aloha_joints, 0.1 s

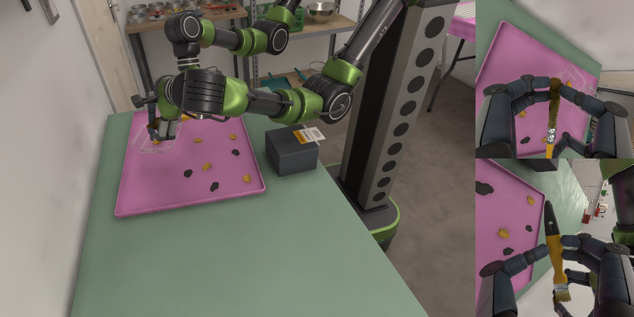R joints -28 42 73 17 -102 -73, 601 226 1001, -15 85 -50, -26 46 85, 15, tips 0 -16 129, 12 16 130, -12 16 130. L joints 18 34 84 70 -87 98, 741 252 1014, 50 -37 -78, 15 -85 50, 11, tips 0 15 129, 12 -14 131, -12 -12 131. Torso joints 574. Base. Camera 663 900 1411, -14 -75 -64, -97 25 -7
[0.314, 0.599, 1.463, 1.225, -1.527, 1.706, 0.09, 0.000, 0.015, 0.129, 0.012, -0.014, 0.131, -0.012, -0.012, 0.131, -0.495, 0.735, 1.279, 0.300, -1.775, -1.271, 0.12, 0.000, -0.016, 0.129, 0.012, 0.016, 0.130, -0.012, 0.016, 0.130, 0.574, 0.000, 0.000, 0.000]

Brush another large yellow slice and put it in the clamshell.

[0.314, 0.600, 1.462, 1.226, -1.527, 1.706, 0.00, 0.000, 0.010, 0.127, 0.012, -0.009, 0.129, -0.012, -0.008, 0.128, -0.493, 0.773, 1.223, 0.297, -1.757, -1.276, 0.00, 0.000, -0.004, 0.122, 0.012, 0.006, 0.125, -0.012, 0.006, 0.124, 0.574, 0.000, 0.000, 0.000]
